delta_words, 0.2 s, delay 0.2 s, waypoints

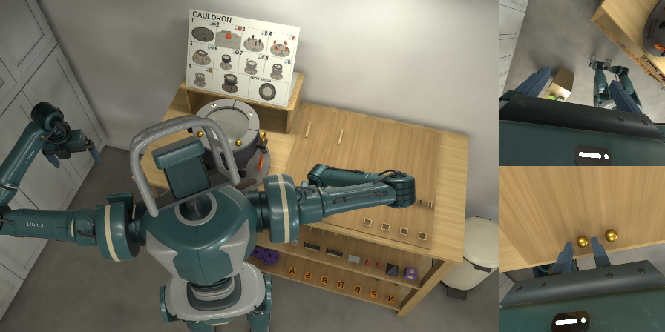R 184 1430 759, 0 100 -1, 96 0 -29, 35. L -552 1066 729, 0 100 0, 99 0 10, 110. Base. Camera 1469, -3 84 55, 100 4 0

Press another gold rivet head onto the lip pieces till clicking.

R down 14 near 1 tipaway 0 L right 0 B500500500
